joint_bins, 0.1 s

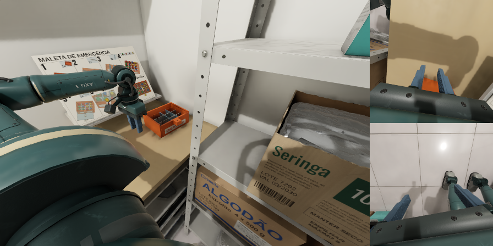R joints -58 4 9 82 -158 25 -39, -104 -300 478, -1 0 -100, -31 95 0, 110. L joints 68 113 -67 117 -82 88 15, 257 517 975, 0 1 -100, -17 99 1, 31. Torso joints 369. Base. Head 46 35. Camera 91 63 1313, 57 58 -58, 72 -70 0

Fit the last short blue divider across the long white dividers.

128 128 128 128 128 128 128 255 131 142 123 138 129 125 150 71 128 128 128 128 128 128
